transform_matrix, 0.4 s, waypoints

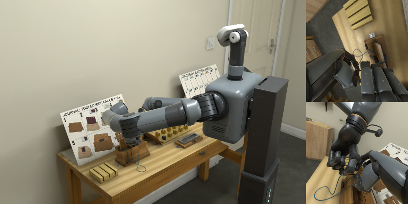R 559 83 149, -12 38 -92, 57 78 25, 0, tips 16 34 107, 25 56 109, 6 44 69, -13 41 61. L 515 80 148, -11 -81 -58, 34 -58 74, 0, tips 17 -38 107, 24 -51 109, 6 -44 68, -13 -41 60. Base. Camera -459 1385 1058, 51 -76 -39, -83 -56 1
right matrix: -0.814 0.568 -0.121 0.559 0.490 0.783 0.384 0.083 0.313 0.253 -0.916 0.149; gripper: 0.000; thumb: 0.016 0.034 0.107; index: 0.025 0.056 0.109; middle: 0.006 0.044 0.069; ring: -0.013 0.041 0.061
left matrix: 0.934 0.340 -0.112 0.515 0.115 -0.582 -0.805 0.080 -0.339 0.739 -0.582 0.148; gripper: 0.000; thumb: 0.017 -0.038 0.107; index: 0.024 -0.051 0.109; middle: 0.006 -0.044 0.068; ring: -0.013 -0.041 0.060
base: 0.000 0.000 0.000

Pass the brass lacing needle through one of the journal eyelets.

right matrix: -0.815 0.568 -0.115 0.560 0.493 0.784 0.377 0.082 0.304 0.251 -0.919 0.152; gripper: 0.004; thumb: 0.017 0.032 0.107; index: 0.025 0.061 0.109; middle: 0.006 0.044 0.074; ring: -0.013 0.041 0.066
left matrix: 0.934 0.336 -0.123 0.515 0.104 -0.584 -0.805 0.079 -0.342 0.739 -0.580 0.148; thumb: 0.018 -0.040 0.106; index: 0.024 -0.048 0.107; middle: 0.006 -0.044 0.067
base: 0.000 0.000 0.001
